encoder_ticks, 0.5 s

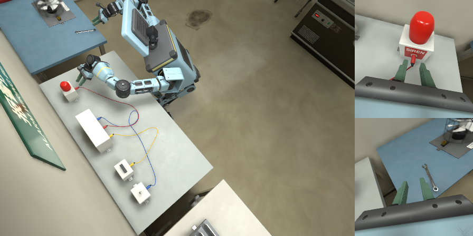R joints -8 94 63 125 -114 63 46, 547 -421 994, 82 -2 -57, -2 -100 1, 32. L joints 134 11 -93 76 -130 90 88, 715 89 915, 67 31 -67, 41 -91 -1, 32. Torso joints 268. Base. Camera 400 1044 2186, -23 -38 -90, -96 26 13
1959,3114,2765,3470,752,2762,2566,32,3567,2179,991,2914,572,3070,3054,32,268,0,0,2048

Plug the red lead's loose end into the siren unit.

1960,3114,2766,3469,752,2763,2566,32,3623,2174,990,3113,589,3207,3192,78,267,0,0,2048
